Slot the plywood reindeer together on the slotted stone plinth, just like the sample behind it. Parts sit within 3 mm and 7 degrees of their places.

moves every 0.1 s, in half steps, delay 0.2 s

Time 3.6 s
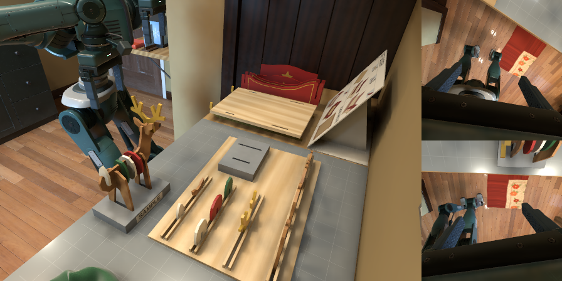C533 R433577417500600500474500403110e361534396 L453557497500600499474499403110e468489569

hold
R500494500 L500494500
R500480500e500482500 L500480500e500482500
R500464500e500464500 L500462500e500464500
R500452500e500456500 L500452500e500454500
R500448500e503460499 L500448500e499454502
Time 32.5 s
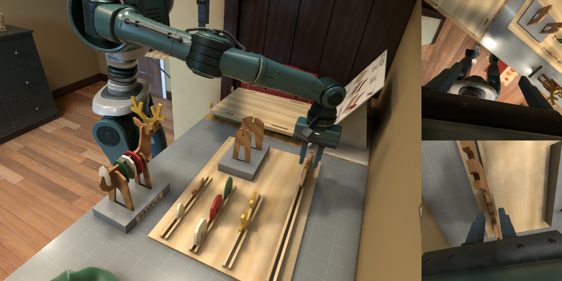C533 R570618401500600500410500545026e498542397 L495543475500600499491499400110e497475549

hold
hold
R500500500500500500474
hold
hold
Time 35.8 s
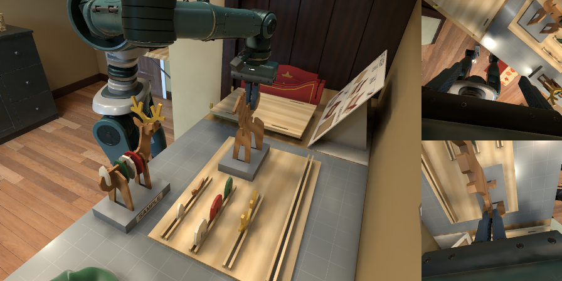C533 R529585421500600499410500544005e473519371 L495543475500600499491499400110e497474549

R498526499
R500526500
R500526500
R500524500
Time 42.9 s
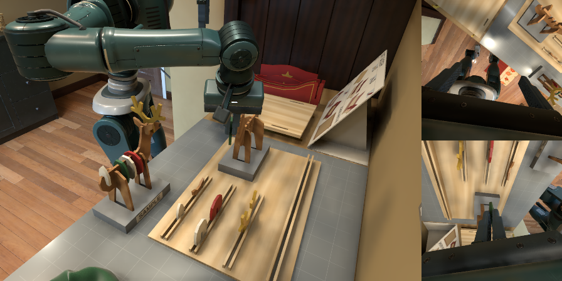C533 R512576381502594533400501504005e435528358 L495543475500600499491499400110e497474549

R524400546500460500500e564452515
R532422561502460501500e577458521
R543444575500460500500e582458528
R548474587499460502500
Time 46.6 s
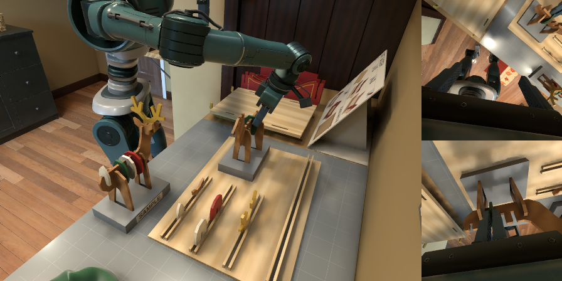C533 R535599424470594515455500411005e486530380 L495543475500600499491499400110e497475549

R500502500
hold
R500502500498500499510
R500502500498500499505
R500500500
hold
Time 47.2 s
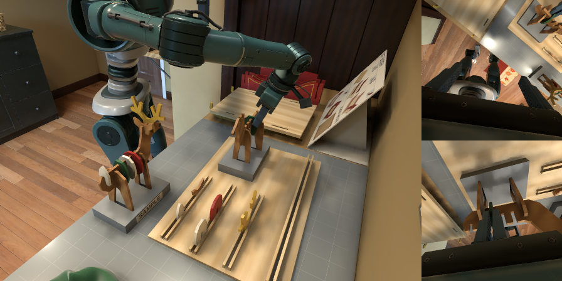C533 R535599424470594515455499411010e487530380 L495543475500600499491499400110e497475549

R500490500
R500474500
R501450498500504500500
R499426497498510499500e492462494
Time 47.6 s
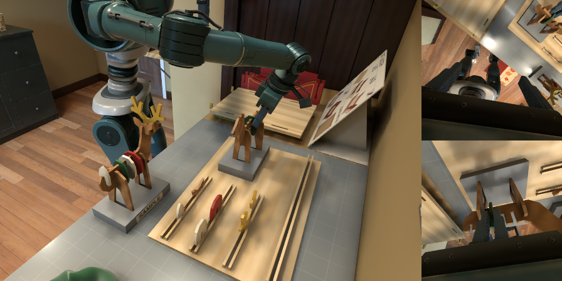C533 R535599424470594514455499411010e486530380 L495543475500600499491499400110e497475549

R496412491496518500500
R490412479494528499500
R482422464492534498500
R472440445492536498500
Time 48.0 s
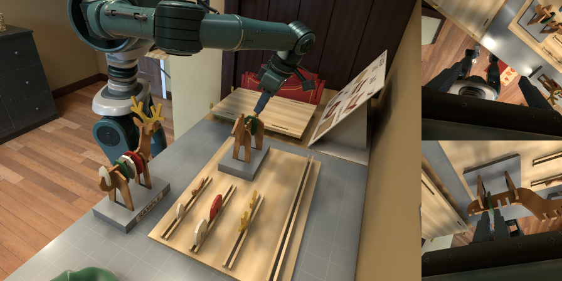C533 R535585423471595515449498414010e484524378 L495543475500600499491499400110e497475549

R465462433492536498500
R460484424492536498500
R457502420492536498500
R457514420492536498500e429510464
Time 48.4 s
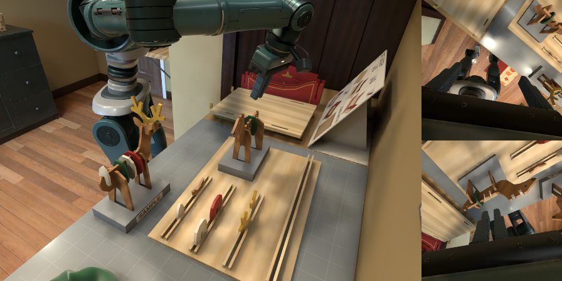C533 R529572412477596516429495430010e473519371 L495542475500600499491499400110e497475549

R458522423492536498500e426508469
R460530424492536498500e432516475
R460534424490538497516
R460534424490538497500
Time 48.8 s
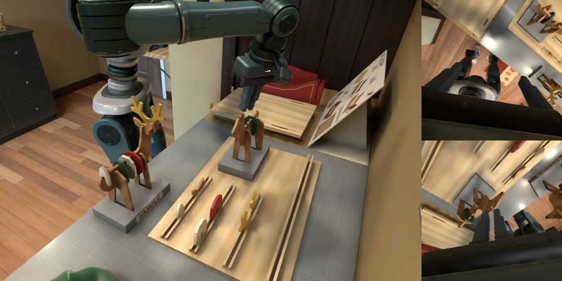C533 R520574396483597516413493451010e457521363 L495542475500600499491499400110e497474549

R460536424490536497500
R460538424492536498500
R461538426492536498500
R460538424490536497500
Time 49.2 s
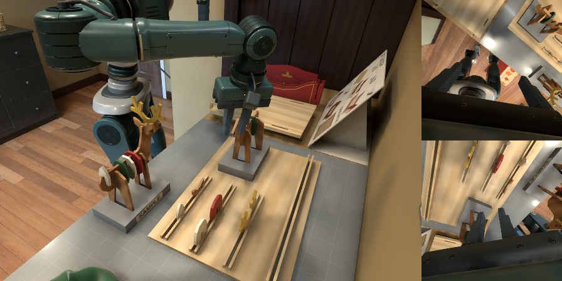C533 R512581380489599513403493477026e443526359 L495543475500600499491499400110e497474549

R462538425490536497500
R461540426492536498500
R461544426492538498500
R462548429490538497500e462514505
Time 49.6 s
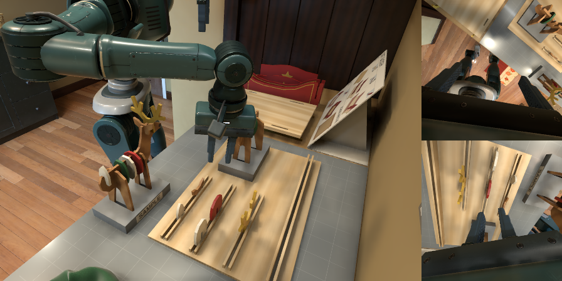C533 R504589364494599509400494504026e431529358 L495543475500600499491499400110e497474549

R467556436490536497500e469512504
R473564446490536497500e480508503
R480566461492530498500e494504504
R488558478496520500500
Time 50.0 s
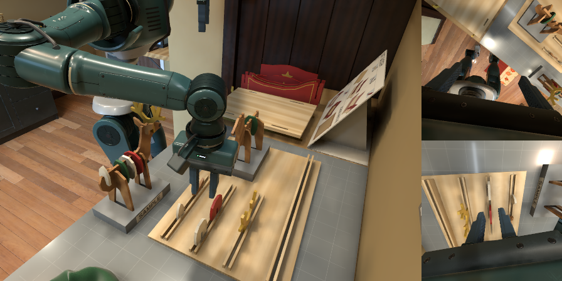C533 R496600349498600504405496531026e423532359 L495543475500600499491499400110e497474549

R496540491496510498500
hold
hold
hold
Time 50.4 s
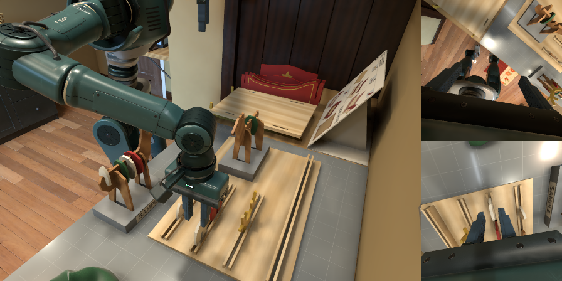C533 R493611343499600500411499545026e423532359 L495542475500600499491499400110e497474549

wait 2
R502500501
hold
R502500501
hold
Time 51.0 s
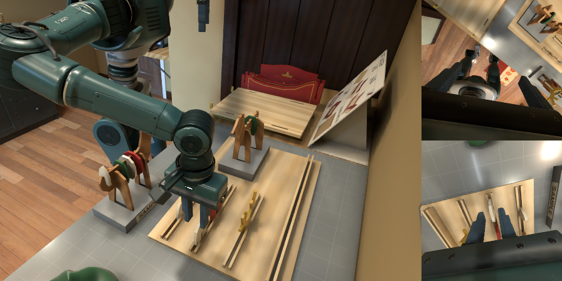C533 R493612344499600500411500546026e423532359 L495543475500600499491499400110e497474549

hold
R499522497
R498544495499498502500
R498546495
R499534497
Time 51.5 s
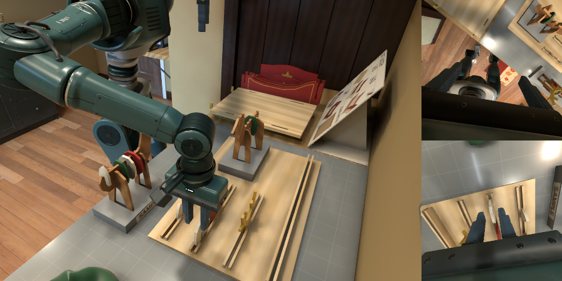C533 R493615343499600500411499545026e424532359 L495542475500600499491499400110e497474549

R500518500
hold
R500500500
R500500500500500500474
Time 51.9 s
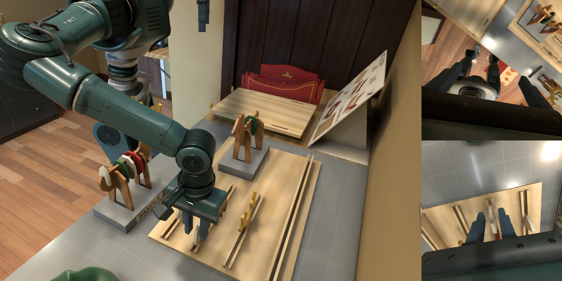C533 R493621343499600499411499545026e428532359 L495543475500600499491499400110e497474549

hold
R500500500
hold
hold
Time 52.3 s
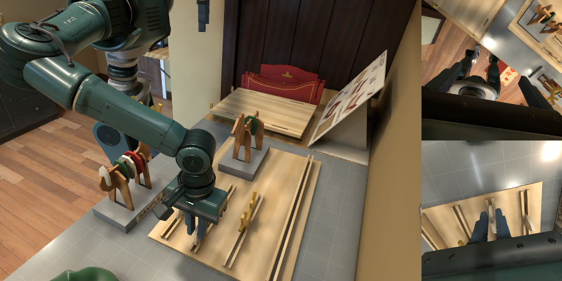C533 R493621343499600499411499545011e428532359 L495543475500600499491499400110e497474549

hold
R500498500
R500482500
R502460501500498500500
R504434504500488500500
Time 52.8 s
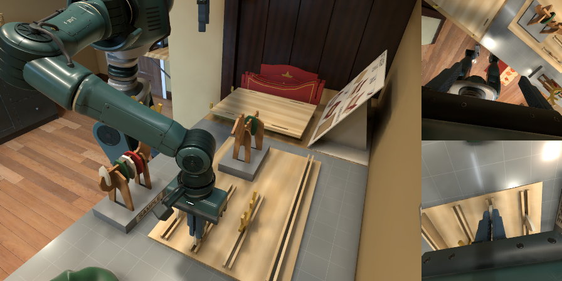C533 R493621343499600499411499545005e427532359 L495543475500600499491499400110e497474549

R506414510500476500500
R511406519500466500500
R515406528500462500500
R521410538500460500500
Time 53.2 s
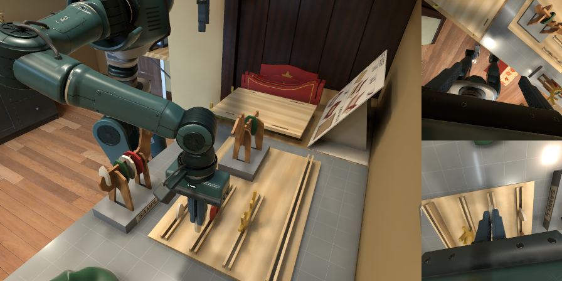C533 R494608344499600499407499537005e423532359 L495543475500600499491499400110e497474549

R525416548502460501500
R533424559502460501500
R535432567500462500500
R539440574500462500500
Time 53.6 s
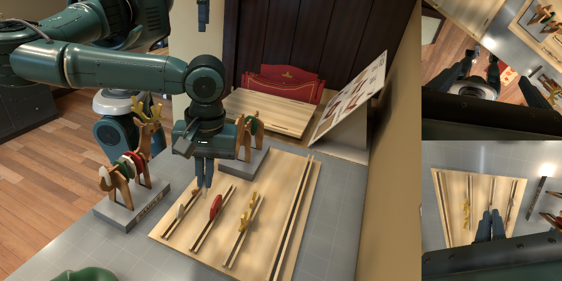C533 R498589351499600499400499510005e422531359 L495543475500600499491499400110e497474549

R540448576502460501500
R542454582502460501500
R542460584500460500500e562474502 Le500500500
R544466585500462500500
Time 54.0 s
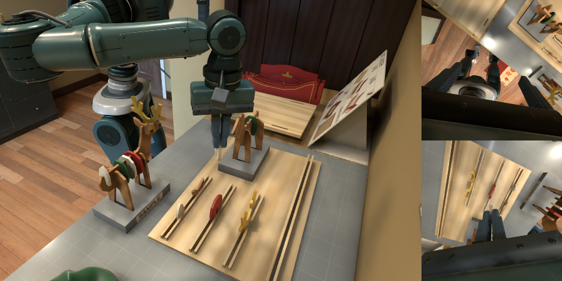C533 R506576366499600499402499482005e431529358 L495543475500600499491499400110e497474549

R544470585502462501500
R543476587502462501500
R545478588500460500500
R546482591501460498500
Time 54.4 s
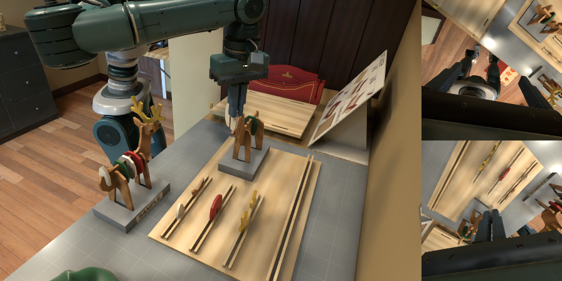C533 R515568384499600499411499455005e444524359 L495542475500600499491499400110e497474549

R546490591503462499500
R545506588502462501500e575480533
R543522583500462500500e571484536
R535548569501462498500
